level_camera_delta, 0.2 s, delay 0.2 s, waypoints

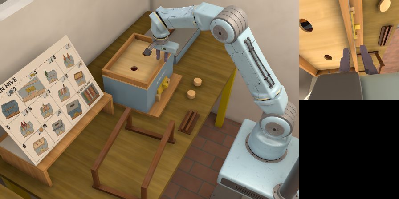R 45 896 1130, -1 100 1, 92 1 -39, 24. Camera 1125, 0 72 70, 100 0 0

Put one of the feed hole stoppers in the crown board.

R544499487511460504513
